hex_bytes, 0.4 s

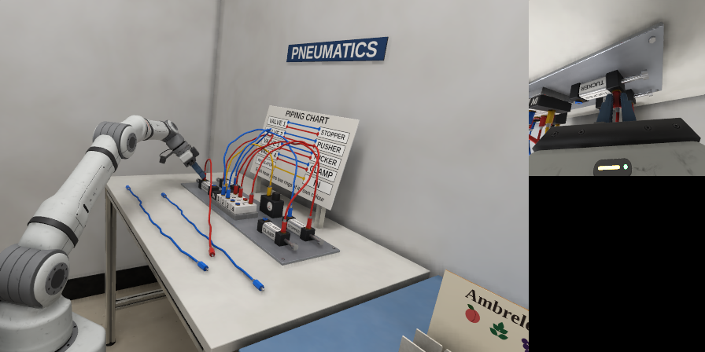R -217 353 1356, 64 75 15, -22 -1 97, 13. Base. Camera 1240, 3 24 97, 99 -11 0

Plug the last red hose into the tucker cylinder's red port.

7FF80080080980B7F2BDC800800800
